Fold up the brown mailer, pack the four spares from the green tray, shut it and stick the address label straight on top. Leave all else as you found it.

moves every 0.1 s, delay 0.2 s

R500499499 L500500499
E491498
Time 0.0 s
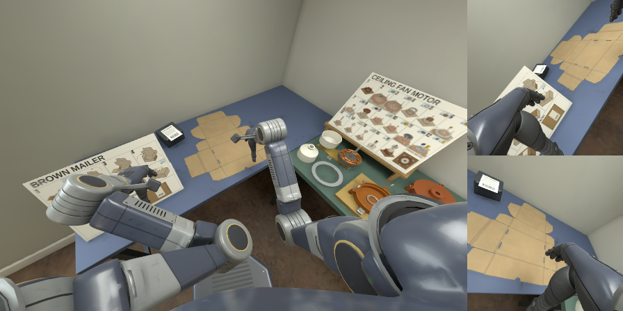C552 R520632361500600500482500598096t515488623i521606624m504606625r487607622l472604602e548629280 L434618306500600500518500402096t515512623i521394624m504394625r487393622l472396602e498606264 E490552

E469494
E438488
E405482
E378477
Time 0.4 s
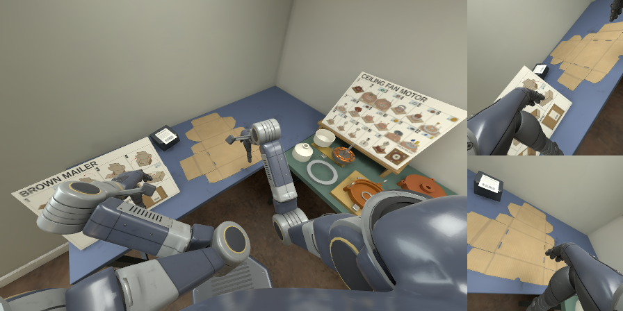C552 R511632362500600500475500597096t515488623i521606624m504606625r487607622l472604602e545629283 L430618301500600499525499403096t515512623i521394624m504394625r487393622l472396602e496606263 E486552

E361474
E357473
E365474
E385478
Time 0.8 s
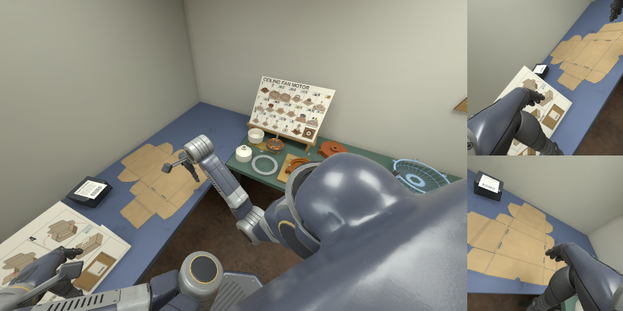C546 R446634348500600500430500572096t515488623i521606624m504606625r487607622l472604602e514631296 L405620255500600500570499428096t515512623i521394624m504394625r487393622l472396602e481608255 E456546

E415484
E450490
hold
hold
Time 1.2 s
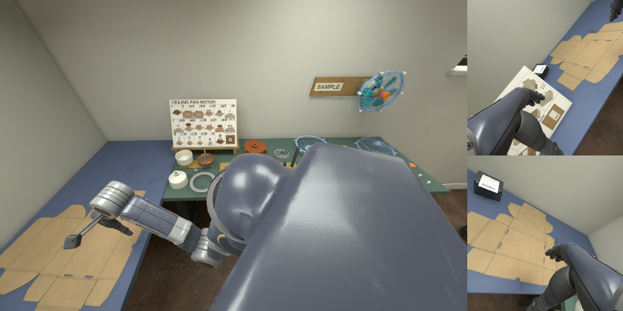C541 R400635312500600500406500535096t515488623i521606624m504606625r487607622l472604602e484633294 L404622210501600500594499465096t515512623i521394624m504394625r487393622l472396602e472610243 E430541

hold
L501499499
hold
hold
E501500
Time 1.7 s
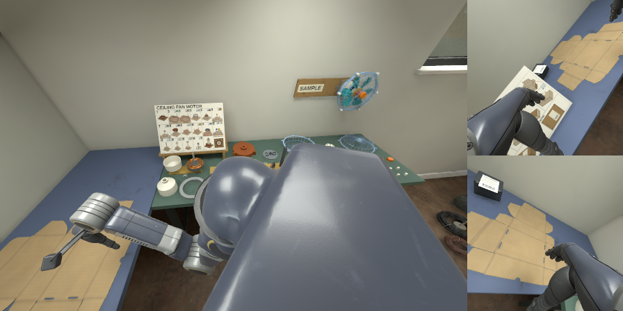C540 R394636303500600500404500527096t515488623i521606624m504606625r487607622l472604602e479633292 L406622201501600500596499473096t515512623i521394624m504394625r487393622l472396602e471610240 E426540

E511500
E529499
E553497
E578495
E602494
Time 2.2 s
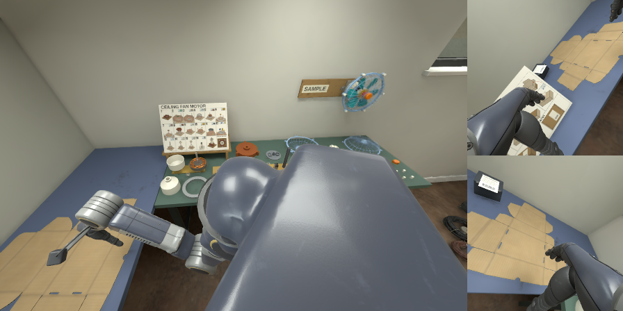C540 R397636307500600500405500531096t515488623i521606624m504606625r487607622l472604602e482633293 L405622205501600500595499469096t515512623i521394624m504394625r487393622l472396602e471610241 E428540

E624493
E643492
E658491
E669490
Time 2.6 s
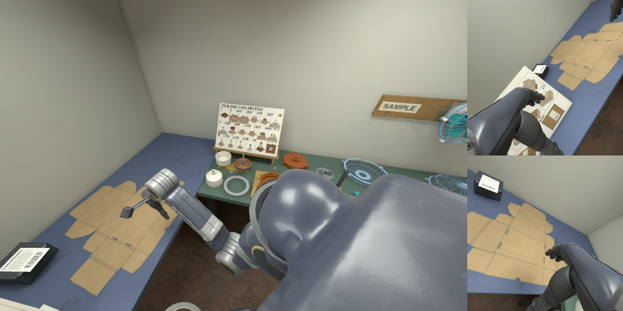C539 R435636342500600500424500565096t515488623i521606624m504606625r487607622l472604602e508634296 L403622244501600500576499435096t515512623i521394624m504394625r487393622l472396602e479611252 E451539

E677490
E681490
E680490
E675490
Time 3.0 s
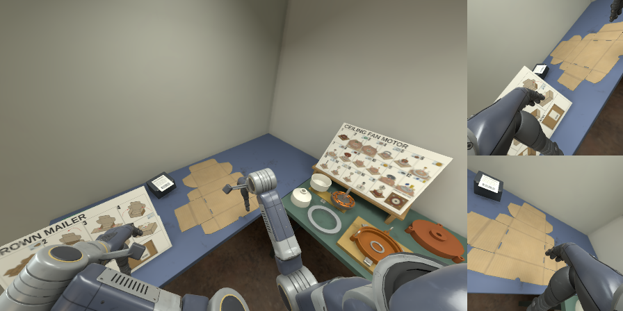C536 R525637357500600500485500599096t515488623i521606624m504606625r487607622l472604602e550635275 L437623305500600499515499401096t515512623i521394624m504394625r487393622l472396602e499612261 E492536

E665490
E652491
E635492
E615493
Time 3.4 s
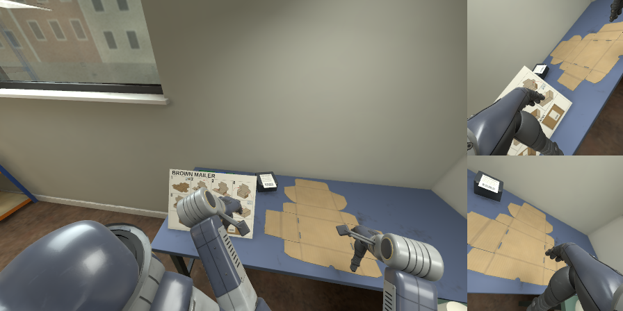C534 R608638305500600500558500581096t515488623i521606624m504606625r487607622l472604602e568636228 L508624328500600499442499419096t515512623i521394624m504394625r487393622l472396602e522612253 E536534

E591495
E566496
E540498
hold
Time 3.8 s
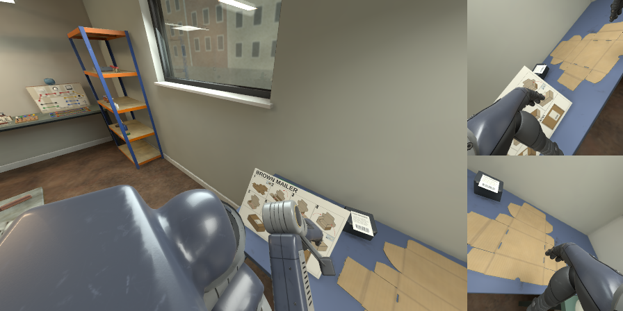C532 R632639239500600500592500540096t515488623i521606624m504606625r487607622l472604602e559636194 L558625310500600500408499460096t515512623i521394624m504394625r487393622l472396602e532613239 E566532

hold
hold
hold
hold
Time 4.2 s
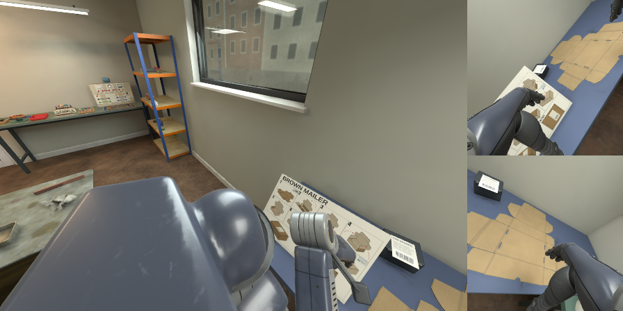C531 R632639222500600500596500527096t515488623i521606624m504606625r487607622l472604602e554636186 L569625302499600500404499473096t515512623i521394624m504394625r487393622l472396602e533613235 E574532

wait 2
E489503
E466510
E434519
E402528
E375535
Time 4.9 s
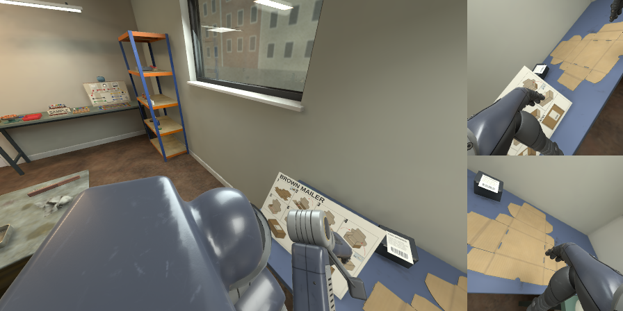C532 R632639227500600500595500531096t515488623i521606624m504606625r487607622l472604602e555636189 L566625305500600500405499469096t515512623i521394624m504394625r487393622l472396602e533613236 E572532

E357540
E349543
E351542
E364539
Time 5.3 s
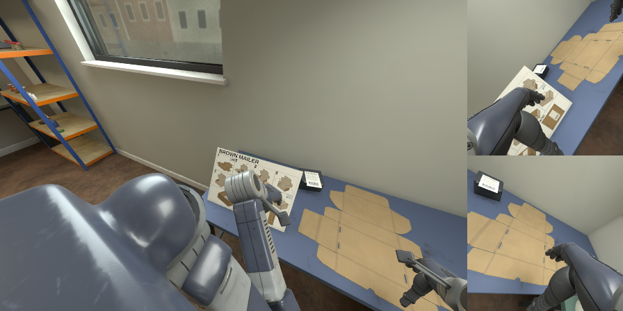C540 R618636289500600500570500572096t515488623i521606624m504606625r487607622l472604602e568633219 L523622327500600499430499428096t515512623i521394624m504394625r487393622l472396602e526610251 E544540

E387532
E418523
E453513
hold
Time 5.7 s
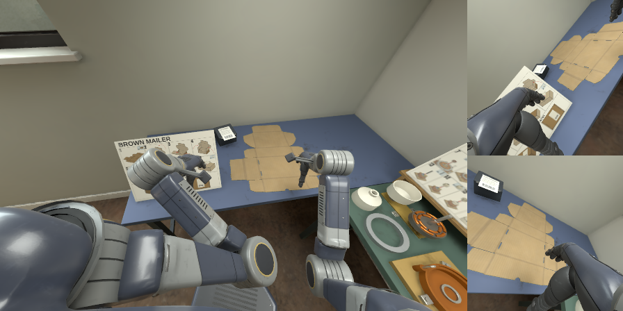C550 R563632346500600500516500599096t515488623i521606624m504606625r487607622l472604602e562630260 L464618324500600499483499401096t515512623i521394624m504394625r487393622l472396602e509607263 E509550

hold
hold
hold
hold
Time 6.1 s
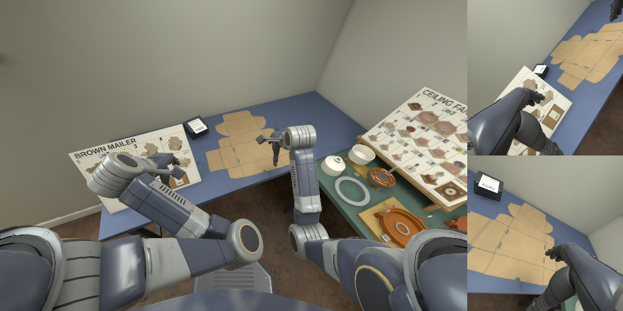C553 R544631355500600500500500600096t515488623i521606624m504606625r487607622l472604602e556629270 L449618317500600499500499400096t515512623i521394624m504394625r487393622l472396602e504606264 E500553

hold
R499500499 L500501499
R499505499e500505500 L500505499e500506500
R500513499e500514500 L499513499e500514501
R500521499e500520499 L499521499e500520500
R500524499e500522498 L500525499e500523496
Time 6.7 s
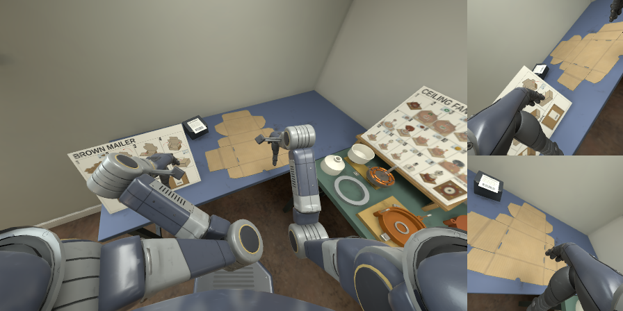C553 R543632356500600500500500600096t515488623i521606624m504606625r487607622l472604602e556629270 L449618317500600500500500400096t515512623i521394624m504394625r487393622l472396602e504606264 E500553

R499524499e500522498 L500524499e500523496
R500521499e500521500 L499521499e500521499
R500517499e500519502 L499518499e500519503
R500510499e500516505 L500511499e500515507
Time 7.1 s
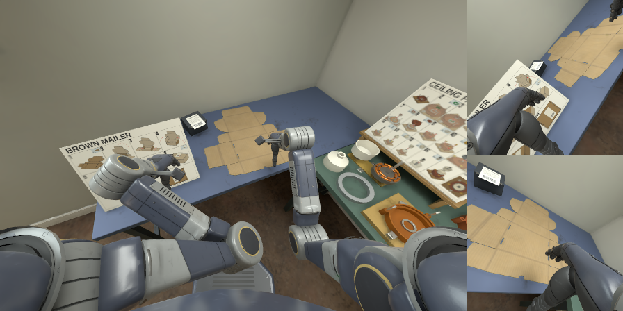C553 R544633355500600500500500600096t515488623i521606624m504606625r487607622l472604602e556631269 L449619317500600499500499400096t515512623i521394624m504394625r487393622l472396602e504608263 E500553

R499503499
hold
hold
hold
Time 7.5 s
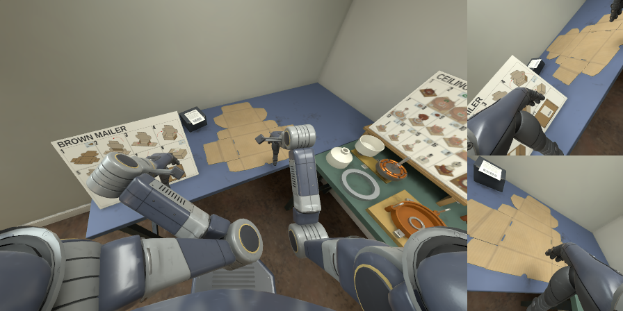C553 R544631355500600500500500600096t515488623i521606624m504606625r487607622l472604602e556629271 L449617317500600499500499400096t515512623i521394624m504394625r487393622l472396602e504606264 E500553

hold
B500498502
L499500499 B501490510
B504477521
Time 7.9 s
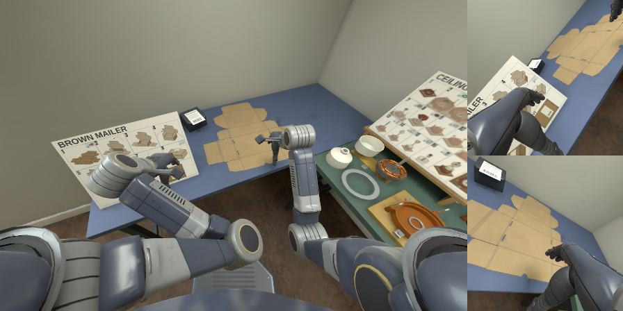C553 R544631355500600500500500600096t515488623i521606624m504606625r487607622l472604602e556629271 L449618317500600499500499400096t515512623i521394624m504394625r487393622l472396602e504606264 E500553

B506465533
B508455543
B509447550
B511441555
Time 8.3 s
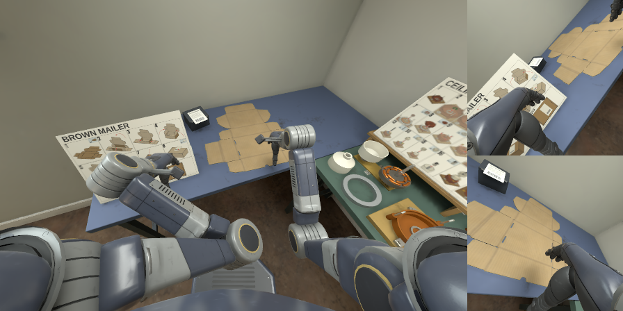C553 R544631356501600500500500600096t515488623i521606624m504606625r487607622l472604602e558629271 L450618317501600499500499400096t515512623i521394624m504394625r487393622l472396602e506606265 E500553

B512439558
B512439558
B511442555
B510447551
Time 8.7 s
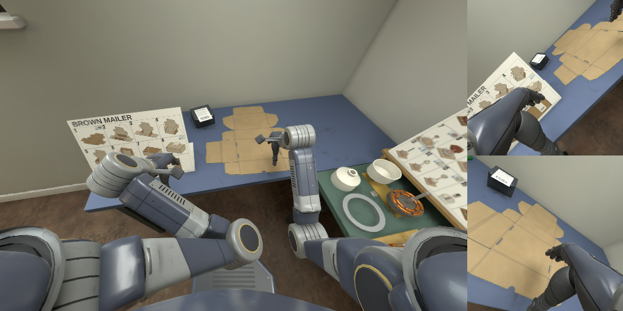C553 R544631356500600500500500600096t515488623i521606624m504606625r487607622l472604602e556629271 L449617317500600500500500400096t515512623i521394624m504394625r487393622l472396602e504606265 E500553

B508455543
B506464534
B504476523
B502489511
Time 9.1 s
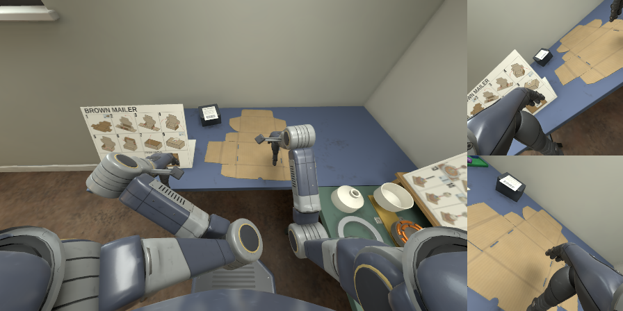C553 R543632356500600500500500600096t515488623i521606624m504606625r487607622l472604602e555629271 L449617317500600499500499400096t515512623i521394624m504394625r487393622l472396602e503606264 E500553

hold
hold
hold
hold
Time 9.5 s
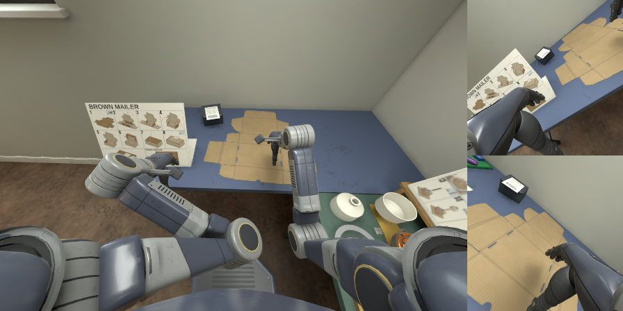C553 R543632355500600500500500600096t515488623i521606624m504606625r487607622l472604602e555629270 L448618317500600499500499400096t515512623i521394624m504394625r487393622l472396602e503606265 E500553

hold
hold
hold
hold
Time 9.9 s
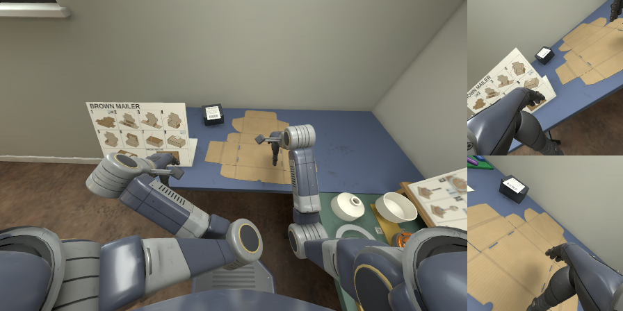C553 R544632355500600500500500600096t515488623i521606624m504606625r487607622l472604602e556629270 L449618317500600499500499400096t515512623i521394624m504394625r487393622l472396602e504606264 E500553

hold
L500499502501501500500
L501497510502502501500
L503495519504503501500
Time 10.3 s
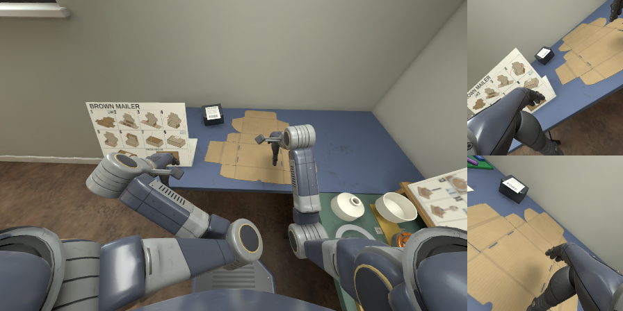C553 R544632355500600500500500600096t515488623i521606624m504606625r487607622l472604602e556629270 L449618317500600499500499400096t515512623i521394624m504394625r487393622l472396602e504606264 E500553

L505493527506504501500
L507491536508506502500e494503509
L510488543510508502500e491505511
L513485549512508502500e490504513
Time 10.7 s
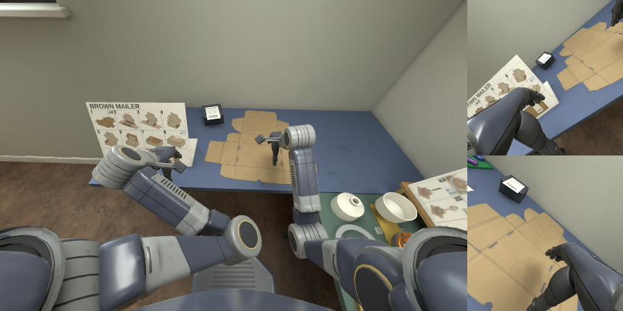C553 R544632355500600500500500600096t515488623i521606624m504606625r487607622l472604602e556629270 L450616325499600505495505400096t515512623i521394624m504394625r487393622l472396602e503606267 E500553

L518482554513509502500e490503514
L523481557514511502500e488503515
L527480559514511501500e486503517
L531481558513511501500e483503518
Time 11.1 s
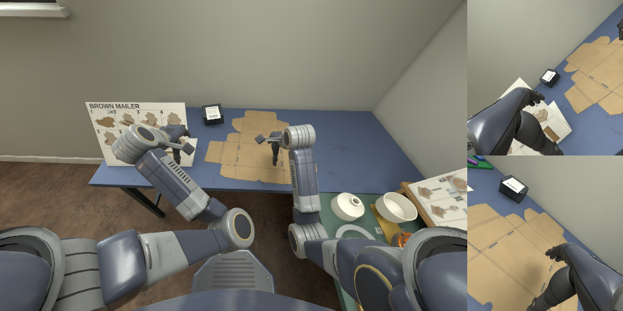C553 R544631355500600500500500600096t515488623i521606624m504606625r487607622l472604602e556629270 L456609347497598521482520404096t515512623i521394624m504394625r487393622l472396602e499607273 E500553

L535483556513512500500e482504518
L538487553512512499500e480504518
L540492549510512499500e478504517
L540499545508511498500e477504516
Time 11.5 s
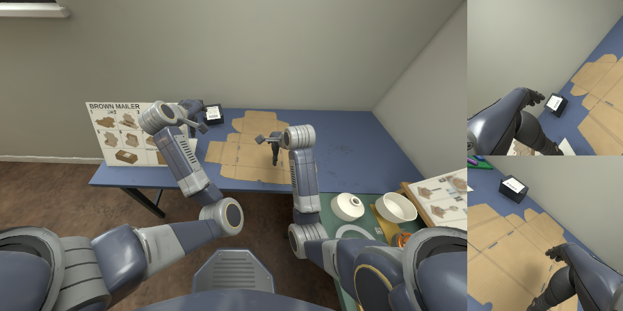C553 R544632355500600500500500600096t515488623i521606624m504606625r487607622l472604602e556629270 L468602370499593536468534412096t515512623i521394624m504394625r487393622l472396602e493608280 E500553

L538508539506510497500e476504515
L534517534503508497500e476504514
L528524529501507497500e476503513
L522531525499505497500e475503512
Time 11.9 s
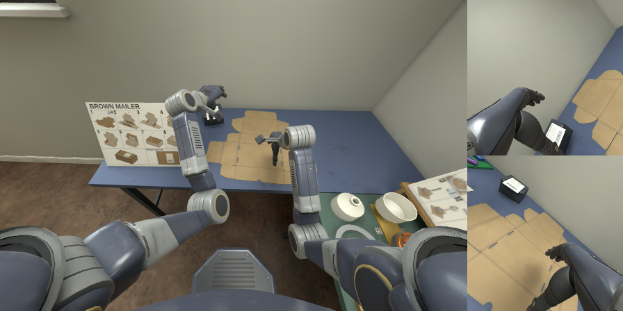C553 R544632355500600500500500600096t515488623i521606624m504606625r487607622l472604602e556629270 L487601393510588547453546424096t515512623i521394624m504394625r487393622l472396602e483609288 E500553

L515537520498503497500e476503510
L509541516496501497500e477503508
L503542512495500497500e478502508
L497542509495499497500e480501506
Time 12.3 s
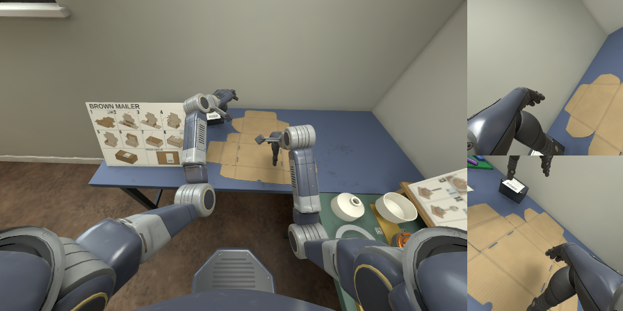C553 R544632355500600500500500600096t515488623i521606624m504606625r487607622l472604602e556629270 L497614405516588545449546427096t515512623i521394624m504394625r487393622l472396602e473610293 E500553

L493540506495498498500e482501505
L491536503495497499500e485500504
L490530502496497499500e488500503
L491523501497497499500e490499503
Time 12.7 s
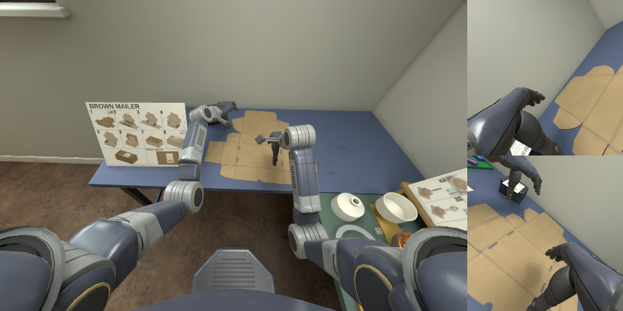C553 R544631355500600500500500600096t515488623i521606624m504606625r487607622l472604602e556629270 L497632409519591537452542423096t515512623i521394624m504394625r487393622l472396602e464611296 E500553

L492517500498498500500e493499502
L495509499499499500500e496499502
L498503498
hold
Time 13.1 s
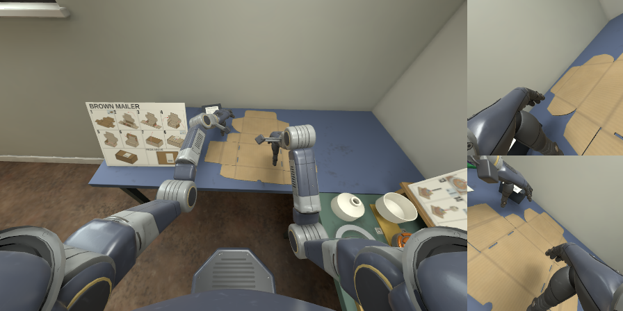C553 R544631355500600500500500600096t515488623i521606624m504606625r487607622l472604602e556629270 L493644410518593533455538419096t515512623i521394624m504394625r487393622l472396602e460611296 E500553

L500499499500500500500
L500499499
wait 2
L500498498
L500497497
hold
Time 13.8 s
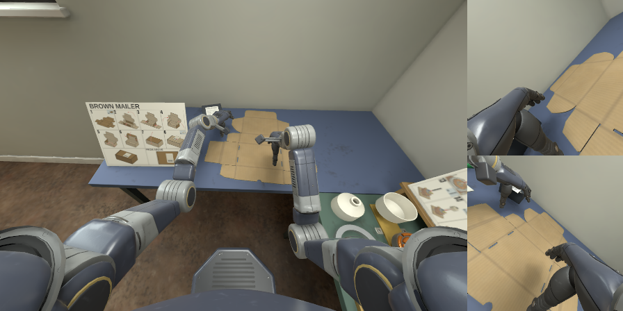C553 R544631355500600500500500600096t515488623i521606624m504606625r487607622l472604602e556629270 L493645410518593533455538419096t515512623i521394624m504394625r487393622l472396602e460611296 E500553

hold
L500500499
hold
R503501502501499500500t500502500i500499500r500496500l500498501
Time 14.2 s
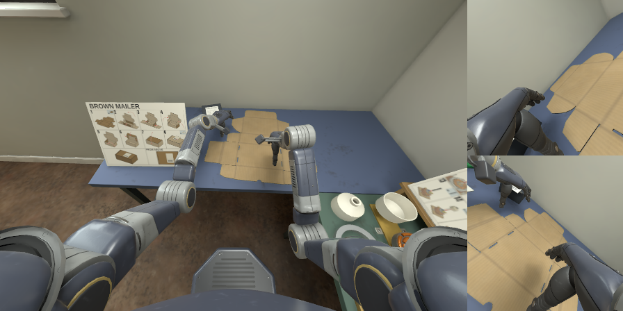C553 R544631355500600500500500600096t515488623i521606624m504606625r487607622l472604602e556629270 L493644410518593533455538419096t515512623i521394624m504394625r487393622l472396602e460612296 E500553

R510503509503498500500t500511503i500494502m500497501
R518507517505497501500t500505501i500494501m500495500r500495500l500497502
R526510526507496501500r500497500
R531511530508495501500t500502499i500496499m500496499r500495500l500494503
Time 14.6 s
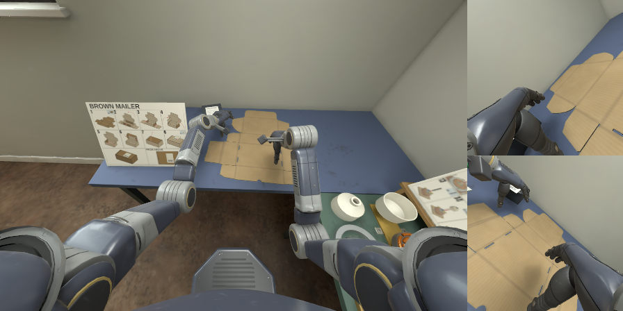C553 R546633358500600503498497600095t515493625i521602625m504605626r488603622l472602603e557629270 L493644410518593533455538419096t515512623i521394624m504394625r487393622l472396602e460611296 E500553

R533512532509494501500t500504500i500496500m500496500r500495500l500497501
R533512532509494501500t500505500i500495500m500495500r500495500l500497501
R532512531509494501500t500505500i500495500m500495500r500495500
R532512531509494501500t500505500i500495500m500489500r500495500l501492503
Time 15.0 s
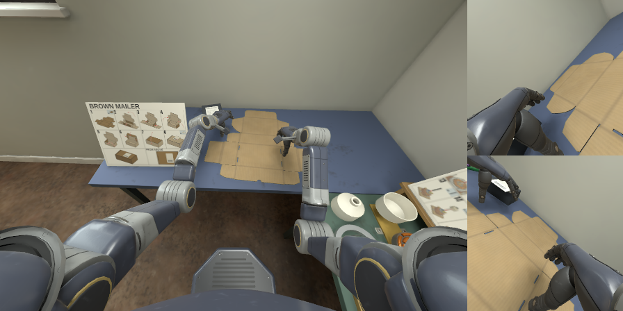C553 R560638372497599514490486599085t515497624i521596625m504599625r488597622l472597606e560628271 L493644410518593533455538419096t515512623i521394624m504394625r487393622l472396602e460611296 E500553

R533512531509495501500t500504500i500495500m500495500r500495500
R533512531509495501500t500505500i500495500m500490500r500495500l500491503
R532512531509494501500i500495500m500495500r500495500
R529510529509495501500t500504500i500495500m500495500r500495500l500495501
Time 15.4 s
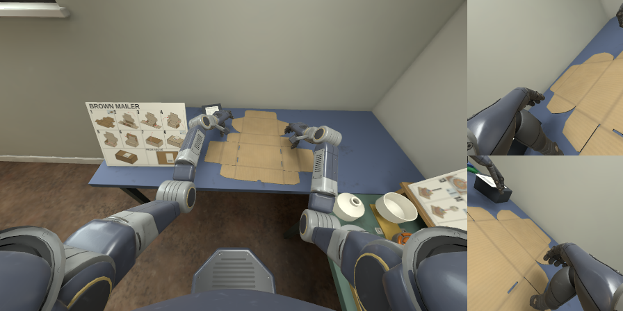C553 R574644386494597525482474595072t515503624i521589625m504590625r488591622l473590608e565625277 L493644410518593533455538419096t515512623i521394624m504394625r487393622l472396602e460612296 E500553

R523508522507496501500t500504500i500495500m500496500r500495500
R515505514505497500500t500504500m500497500r500496500
R506501506t500501500i500499500m500499500
Rt500507500i500496500m500498500
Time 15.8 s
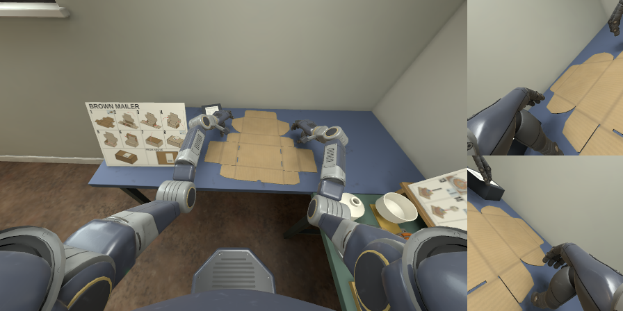C553 R585648398490593535476464590060t515508624i521583625m504583625r488585622l472585609e571619285 L493644410518593533455537419096t515512623i521394624m504394625r487393622l472396602e459612296 E500553

Rt500502500i500499500m500499500
Rt500504500i500498500m500498500
Rt500499500i500502500m500501500
Rm500501500
R498498498
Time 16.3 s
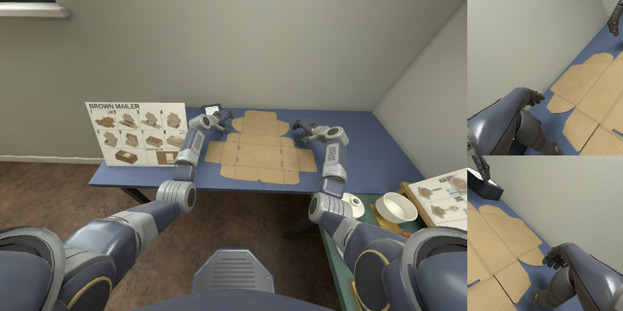C553 R586648399490593536475463589054t515512625i521581625m504582625r488583622l473585609e572617286 L493644410518593533455537419096t515512623i521394624m504394625r487393622l472396602e459612296 E500553

hold
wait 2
R499501499 L499500499t500498500i500501500m500501500r500503500l500502501
R499504499 L499502499t500490503i500505502m500503501r500506500l500504502
R499506498 L499503498t500496501m500505500r500505500l500503502
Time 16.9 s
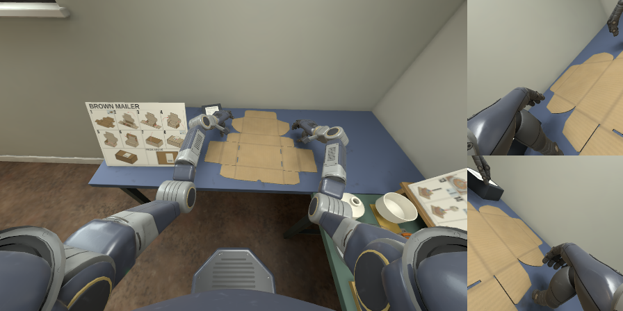C553 R586648399490593536475463589055t515512625i521582625m504582625r488583622l473585609e572618286 L493644410518593533455538419096t515512623i521394624m504394625r487393622l472396602e459612296 E500553

R499507498 L499504498t500491502i500506502m500502500r500506500l500504502
R499507498 L500504499t500481502i500510502m500504500
R499507498 L499505499t500498500i500503500m500504500r500505500l500501501
R499507498 L499504499t500504498i500500499r500504500
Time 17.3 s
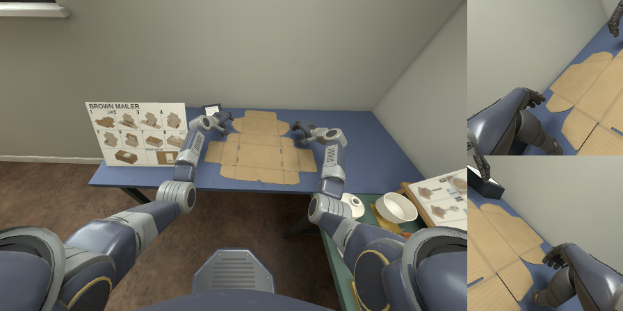C553 R586651399490593536475463589055t515512625i521582625m504582625r488583622l473585609e572618286 L493646409518593533455537419092t515506625i521399626m504398626r488399622l472400604e459612296 E500553

R499506499 L499505498t500508497i500498498m500504499r500505500l500503502
R499505499 L500505498t500501499i500501499m500504500r500504500l501504502
R499504499 L500505498t500497500i500506500m500508500r500505500l500504502
R499504499 L499504498t500495500i500505500m500505500r500505500l500503501
